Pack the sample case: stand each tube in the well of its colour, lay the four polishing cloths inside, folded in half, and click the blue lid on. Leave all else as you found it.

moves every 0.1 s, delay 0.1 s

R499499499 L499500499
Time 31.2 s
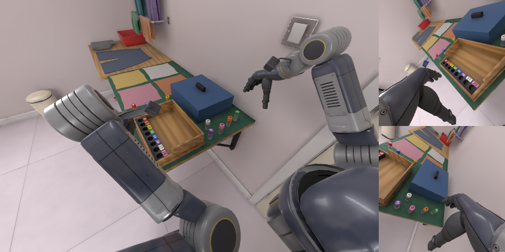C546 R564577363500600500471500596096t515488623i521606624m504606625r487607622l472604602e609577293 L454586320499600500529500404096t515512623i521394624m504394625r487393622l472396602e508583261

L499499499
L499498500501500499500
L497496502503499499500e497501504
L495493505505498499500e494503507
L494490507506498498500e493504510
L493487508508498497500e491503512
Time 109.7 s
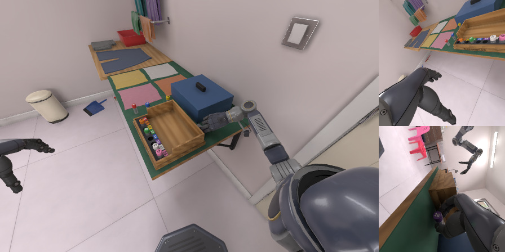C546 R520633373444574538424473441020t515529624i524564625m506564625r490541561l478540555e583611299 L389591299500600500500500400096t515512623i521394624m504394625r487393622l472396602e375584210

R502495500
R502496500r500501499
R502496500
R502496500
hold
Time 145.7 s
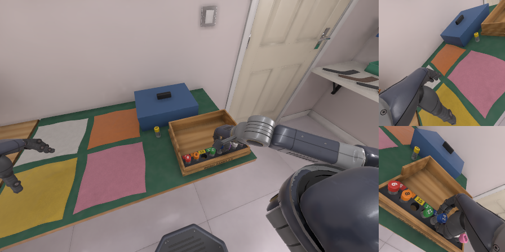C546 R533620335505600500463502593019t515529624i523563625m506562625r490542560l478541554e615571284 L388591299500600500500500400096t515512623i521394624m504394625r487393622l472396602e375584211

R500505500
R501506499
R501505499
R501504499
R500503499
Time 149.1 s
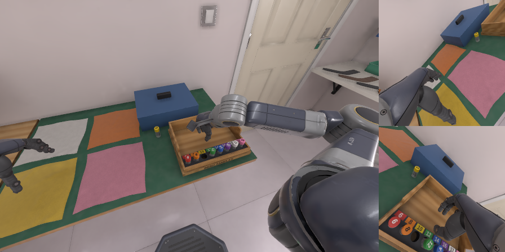C546 R513608344504600500463502593035t515522624i524572625m506571625r490540566l478539560e601562308 L389591299500600500500500400096t515512623i521394624m504394625r487393622l472396602e375583211

R466499513e468498527
R467501512501500501500e467499524
R467500512e469501521
R467498513e468499519
R467500513500500501500e467499517
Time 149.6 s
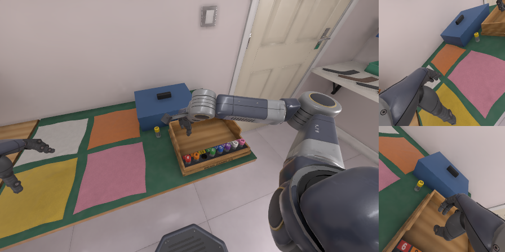C546 R495609351503600500463501593035t515522624i524572625m506571625r490540566l478539560e584562322 L389591299500600500500500400096t515512623i521394624m504394625r487393622l472396602e375584210

R467499512
R467499512500500502500
R467499513
R468500513
R467499512e467497508
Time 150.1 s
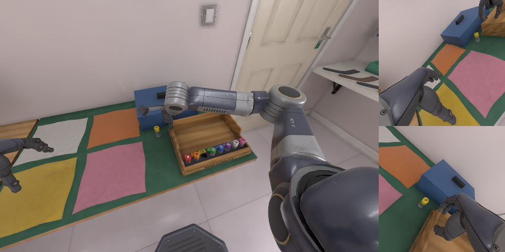C546 R476608359501600499463501593035t515522624i524572625m506571625r490540566l479539560e567561330 L389590299500600500500500400096t515512623i521394624m504394625r487393622l472396602e375583211

R468501512501500501500e468498505
R469504512e468501504
R477514509
R488526505
R497531502
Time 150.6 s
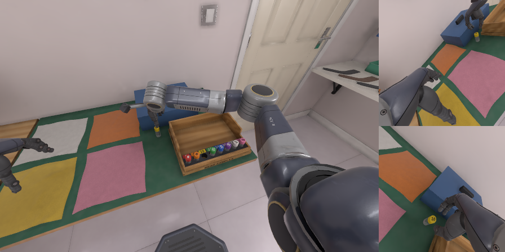C546 R461612365501600500463501593035t515522624i524572625m506571625r490540566l479539560e550562333 L389590299500600500500500400096t515512623i521394624m504394625r487393622l472396602e376583211

R500530499
R501523499e499510499
R501517499500500501500
R501509499
R502504499
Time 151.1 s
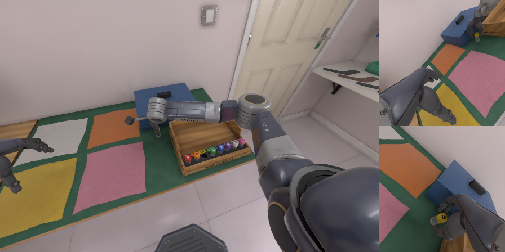C546 R460626365500600500463500593035t515522624i524572625m506571625r490540566l479539560e549570333 L389591299500600500500500400096t515512623i521394624m504394625r487393622l472396602e375583210

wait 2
Rt500501500m500499500
R501499500t500505500i500492500m500495500
R501499501i500490500
Rt500504500i500496500m500495500
R501499500t500504500i500497500m500495500
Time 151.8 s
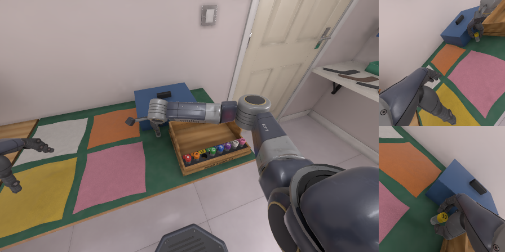C546 R460626366500600500463500593026t515526624i524565625m506567625r490540566l479539560e549570333 L389591299500600500500500400096t515512623i521394624m504394625r487393622l472396602e375583210

Rt500504500
Rt500501500i501500500m500499500
Rt500503499i500499500m500498499r500500499l500500499
Rr500500497l500500497
Rt500504499i499497499m500497499
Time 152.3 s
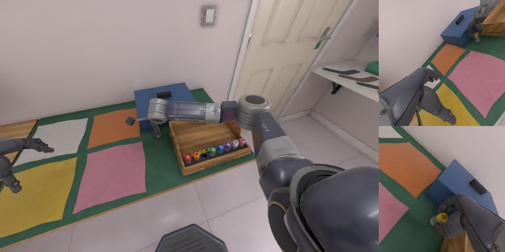C546 R460626366500600500463500593020t515529624i524564625m506564626r490540566l478539559e549570333 L389591299500600500500500400096t515512623i521394624m504394625r487393622l472396602e375583210

Rr500500497l501500497
Rr500501498l501501498
Ri500499500r500501498
hold
hold
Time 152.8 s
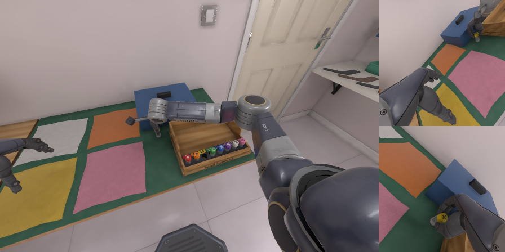C546 R460626366500600500463500593019t515529624i524563625m506563625r490541562l479540555e549570333 L389591299500600500500500400096t515512623i521394624m504394625r487393622l472396602e375583210

R501492499
R501483499
R502473500
R502467499e501483501
R502464499e501480501
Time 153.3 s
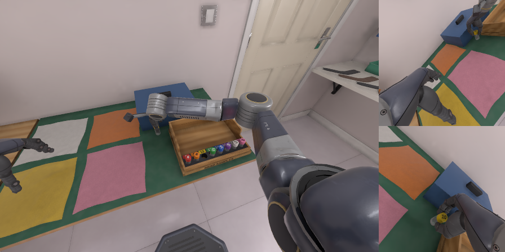C546 R460620366500600500463500593019t515529624i524563625m506563625r490541561l479540555e550568333 L389591299500600500500500400096t515512623i521394624m504394625r487393622l472396602e375583210

R504465497e502481501
R513471492e510487500
R521478487e519491499
R527487484e524493497
R530495481
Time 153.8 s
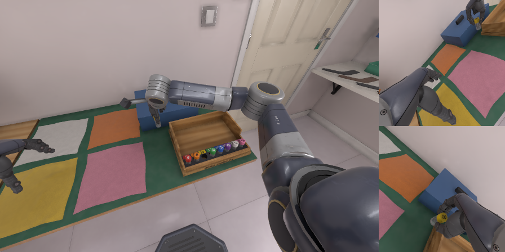C546 R465605363500600500463500593019t515529624i524563625m506563625r490541561l479540555e554560333 L389592299500600500500500400096t515512623i521394624m504394625r487393622l472396602e376584210

R531499480t499504499r500501499
R531500480i500498499l500500499
R531500480m500497499
R531500481t500504499i500498500e529499490
R531500481e528499489
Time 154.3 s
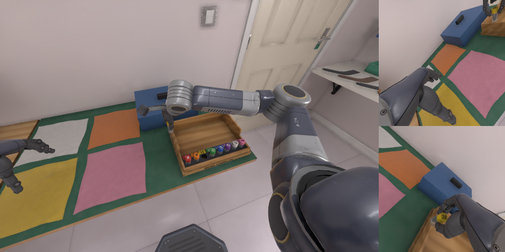C546 R481603352500600500463500593019t515529624i524562625m506563625r490541560l479540555e570560329 L389592299500600500500500400096t515512623i521394624m504394625r487393622l472396602e376584210

R531499480e528500487
R531499480e528502486
R531500481e529501483
R531500481
R531500480
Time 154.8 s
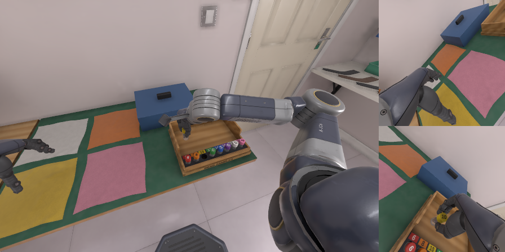C546 R497603342500600500463500593019t515529624i524562626m506563625r490541560l479540554e586560321 L389591299500600500500500400096t515512623i521394624m504394625r487393622l472396602e375584210

R530500480
R530502481
R527509483
R522517486e521510475
R512523491e512511484
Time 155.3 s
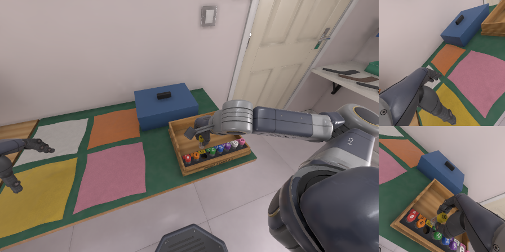C546 R513605332500600500463500593019t515529624i524562626m506563625r490541560l479540554e602564308 L389591299500600500500500400096t515512623i521394624m504394625r487393622l472396602e375584211

R504524497e504513493
R501520499e500512497
R500514499t501505499r500500499e499508499
R500507499
hold
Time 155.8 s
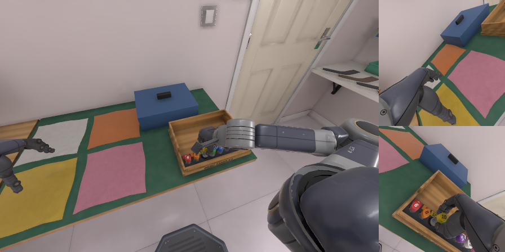C546 R516616329500600500463500593019t515529624i524562626m506563625r490541560l479540554e605570303 L389591299500600500500500400096t515512623i521394624m504394625r487393622l472396602e375584211

hold
R501499499
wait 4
R500500500500500501500
R500500500500500502500
R500500499500500503500
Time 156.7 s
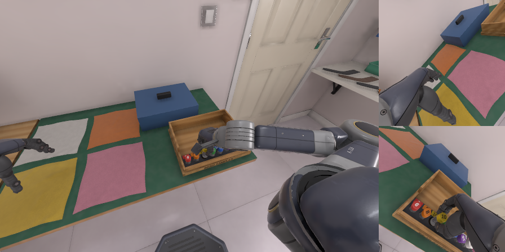C546 R516616329499600500463500593018t515529624i524562626m506563625r490541560l479540554e605570302 L389591299500600500500500400096t515512623i521394624m504394625r487393622l472396602e375584211

R501501499
R501501499500500502500
R500502499500500502500
R500504499
R500505499
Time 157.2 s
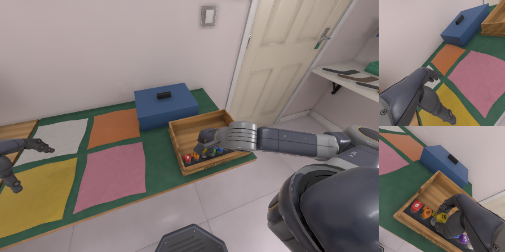C546 R516617329495600500463499593018t515529624i524562626m506563625r490541560l479540554e607572299 L389591299500600500500500400096t515512623i521394624m504394625r487393622l472396602e375584211

R501505500
R501505500
R500505499
R500505499
R501505499
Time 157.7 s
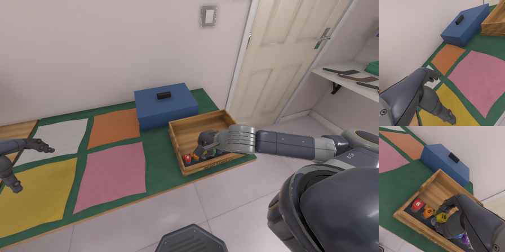C546 R516620329495600500463499593018t515529624i524562626m506563625r490541560l479540554e607575299 L389591299500600500500500400096t515512623i521394624m504394625r487393622l472396602e375584211

R501505500
R501505499
R500504499
R500503499
R500503499
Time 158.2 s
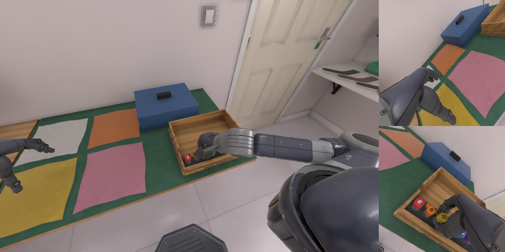C546 R516623329495600500463499593018t515529624i524562626m506563625r490541560l479540554e607576298 L389591299500600500500500400096t515512623i521394624m504394625r487393622l472396602e375584211

hold
R501500500
hold
hold
Rt501504499i499498499m500498499
Rt500502500i500499500m500499500
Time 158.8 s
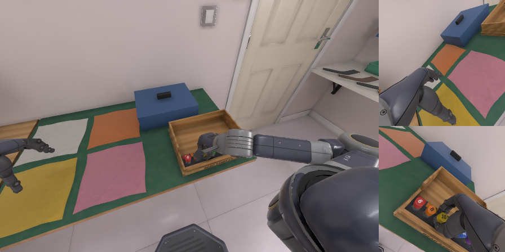C546 R516624329495600500463499593018t515529624i524562626m506563625r490541560l479540554e607577298 L389591299500600500500500400096t515512623i521394624m504394625r487393622l472396602e375584211

Rt500499500i500501500m500501500
Rt500498500i500502500m500502500
Rt500497500i500503500m500503500
Rt500496500i500504500m500504500
Rt500498500i500505500m500505500r500500502l500500502
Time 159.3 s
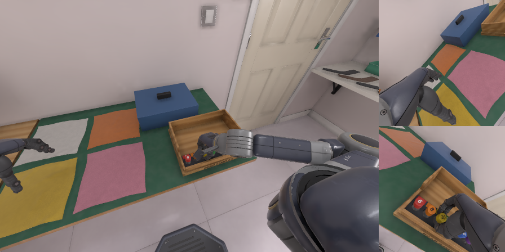C546 R516624329495600500463499593023t515527624i524564626m506565625r490541560l479540554e607577298 L389591299500600500500500400096t515512623i521394624m504394625r487393622l472396602e375584211

Rt500499500m500503500r500498503
Rr500498503
Rt500499500r500499503l500500502
hold
Rr500500502l500500502
Rr500500502
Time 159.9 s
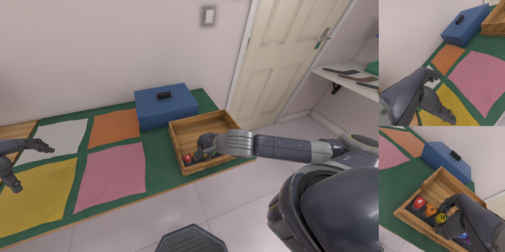C546 R516624329495600500463499593030t515524624i524569626m506569625r490540564l478540558e607577298 L389591299500600500500500400096t515512623i521394624m504394625r487393622l472396602e375584211

hold
Rr500501501l501499501
Li501500500r500513502l500503502
Li502500500m501500500r500540494l502524507
Li502500500m502500500r502561468l506556494
Lr503549450l507560465
Lr502523458l504536454
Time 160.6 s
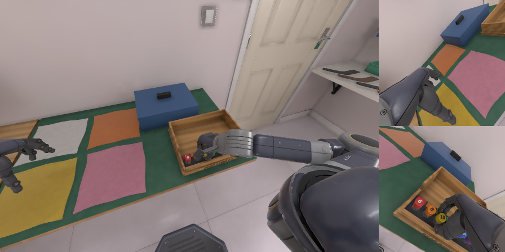C546 R516624329495600500463499593030t515524624i524569626m506569625r490540566l479539559e607577298 L389591299500600500500500400096t515512623i523395624m505394625r487438613l474426609e375584211

Ll501507468
Lr500500494l500499487
Rt500498500i500502500m500502500 Lt500499501i501503501m500502500r500499494l501499495
R500494499t500490500i500510500m500510500e500494503 L501502500t500490501i500513501m500510500
R500487499t500485500i500515500m500515500e501490504 L502505502t500488501i500514501m500512500
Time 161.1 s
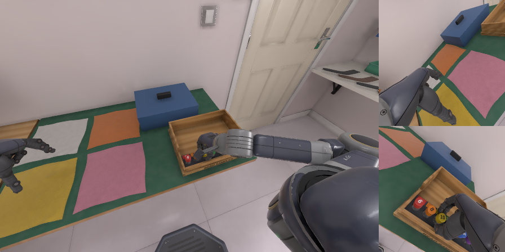C546 R516624329495600500463499593031t515524624i524570626m506570625r490540566l479539559e607577298 L389591299500600500500500400096t515512623i523395625m506394625r490460569l479461561e375584211

R500477499e499486506 L502508504500499500500t500485501i500511500m500512500
R500469499e499482507 L503511505t500487500i500509500m500512500
R492471498e491483517 L503513505500499500500t500494500i500504500m500505500
R482478498e481485528 L503513505t500496500i500504500m500505500
R472488498500499499500e470489537 L503513506500499500500t500496500i500501500m500501500
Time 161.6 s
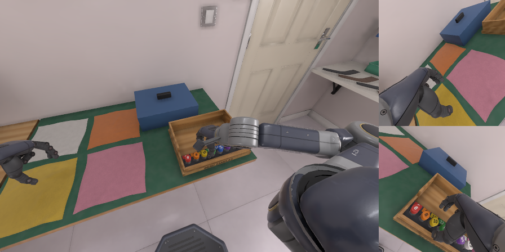C546 R514612329495600500463498593061t515509624i524584626m506584625r490540566l479539559e605569302 L389596302500600500501500400065t515493624i523414626m506412625r490460566l479461560e376587212

R467495497e464493538 L503513507501498500500t500499500i501500500
R465499497500498500500e458495534 L503514506t500497500i500501500m500502500
R465500496500498500500 L504513505500499500500t500501500
R465499496501498499500 L504513505500499500500
R465499497 L503512506
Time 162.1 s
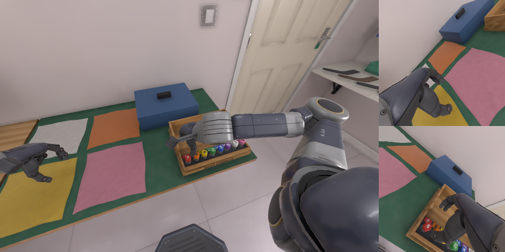C546 R497608328496600499461499592061t515509624i524585626m506585625r490540566l479539559e586565321 L391603305500600500504500400060t515490624i524415626m506415625r490460566l479461560e377590213

R465500497500499500500e458496518 L503513506500499501500
R465500496500498500500e461495515 L503513506500498500500
R465499497 L504513505e503506502
R466499497500499499500 L504513505500499500500e503505502
R466499497500498499500 L504513505501499501500e504506502
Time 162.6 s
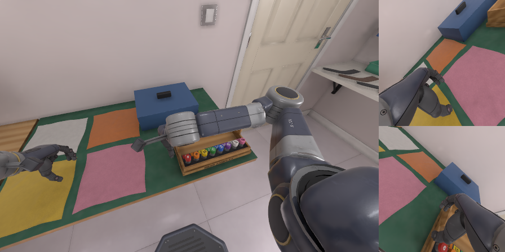C546 R477608327498600500458499591061t515509624i524585626m506585625r490540566l479539559e563562331 L393611308500600499506499400061t515491624i523416626m506415625r490460566l479461560e379594215

R466500496 L504514504501499500500
R466499497501499500500 L504513504500499500500
R465500497501498500500 L504514503
R466503497 L504515502
R468508497500499500500 L504514501
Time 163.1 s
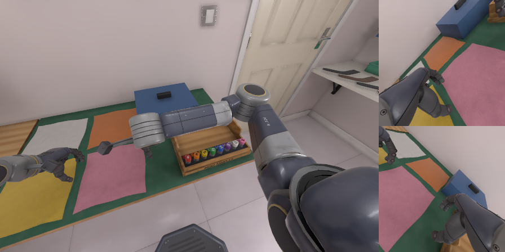C546 R458608326500600500456500590061t515509624i524585626m506585625r490540566l479539559e543562333 L394619311500600500508500400061t515491624i523416626m506415625r490460566l479461560e381599215

R475516497e475507496 L504514500
R482525498e484508497 L504514500
R488531499 L504515501
R491533499 L504514501
R494531498 L504513500
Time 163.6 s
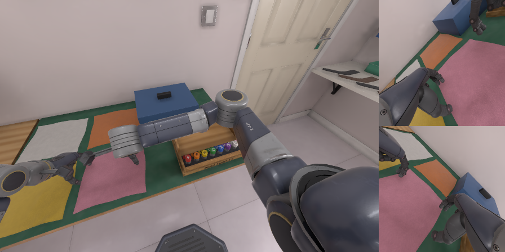C546 R445619326500600500455500589061t515509624i524585626m506585625r490540566l479539559e530566332 L396628312500600500508500400061t515491624i523416626m506415625r490460566l479461560e385603214

R498528498 L504511500
R500522499e501509499 L504509500
R501516500 L502506500
R501508500 L502503500
R501503499
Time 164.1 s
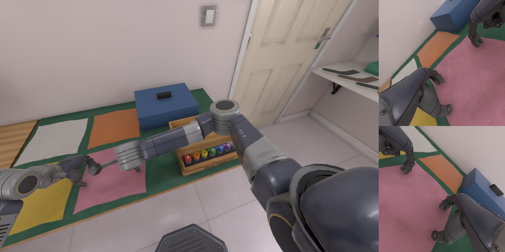C546 R443633325500600500455500589061t515509624i524585626m506585625r490540566l479539559e528574330 L397634312500600500508500400061t515491624i523416626m506415625r490460566l479461560e388607213

L501499499
L501499499
hold
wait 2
L502499500
hold
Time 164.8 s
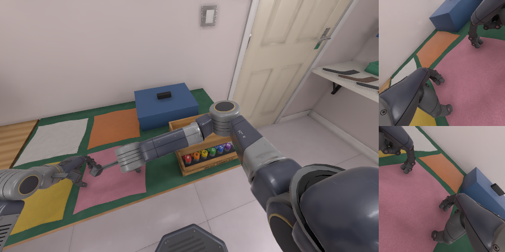C546 R443634325500600500455500589061t515509624i524585626m506585625r490540566l479539559e529574330 L398634312500600500508500400061t515491624i523416626m506415625r490460566l479461560e388607213

hold
hold
R501500499 L501500499
R501502499 L501501499
R501503499 L501502499
R501503500 L500502500
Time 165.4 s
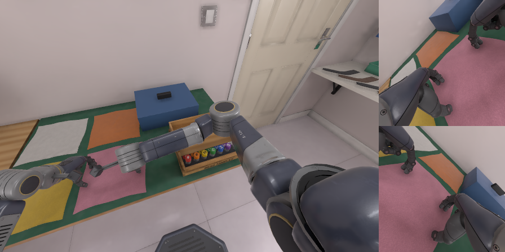C546 R443635325500600500455500589061t515509624i524585626m506585625r490540566l479539559e528575330 L398635312500600500507500400061t515491624i523416626m506415625r490460566l479461560e388607213

R501503500 L500502500
R502503500 L501502500
L501502499
L501502499m501500500
hold
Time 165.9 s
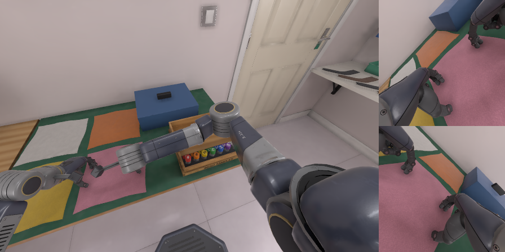C546 R443636325499600500455499589061t515509624i524584626m506584625r490540566l479539559e528575330 L398636313500600500508500400061t515491624i523416626m506415625r490460566l479461560e388608213

hold
Rt500506500i500495500m500495500 Lt500495500i500504500m500505500
hold
Ri500495500 Li500504500
Ri500495500m500495500 L501502499t500495500i500505500m500505500
Rt500506500i500495500 Lm500505500
Ri500495500m500495500 Li500505500m500505500
Rt500501500i499495500m500495500 Lt500495500i500505500m500505500
Ri499494500m500495500 Lm500505500
Rm500495500 Lt500495500i500506500m500505500
